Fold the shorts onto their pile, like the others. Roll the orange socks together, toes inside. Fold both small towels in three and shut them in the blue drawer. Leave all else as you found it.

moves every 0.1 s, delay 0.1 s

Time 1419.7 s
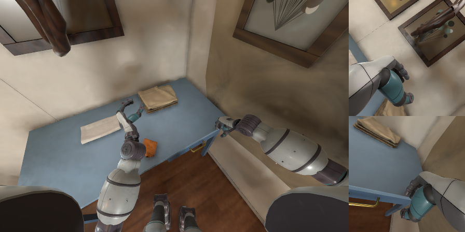C552 R579671355500600496482504598043t521527653i530590655m506590655e657600247 L448612363534496594593514467046t521475653i530409655m506409655e433654200 E500552

B449528475
B458524478
B470517484
B484509491
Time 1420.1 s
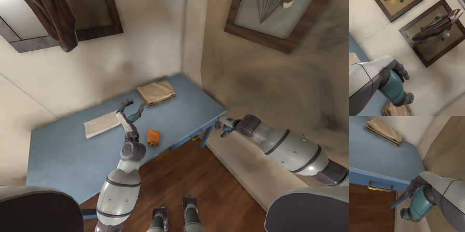C551 R580670355501600497482503598043t521527653i530590655m506590655e657600246 L448612363534496594593514467046t521475653i530409655m506409655e433654200 E500552

hold
hold
hold
hold
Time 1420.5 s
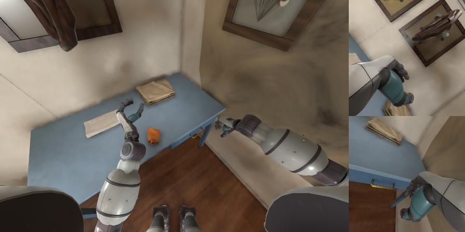C552 R579671355501600496482504598043t521527653i530590655m506590655e656600241 L448612362534496594593514466046t521475653i530409655m506409655e431653197 E500552

hold
R499498498
hold
hold
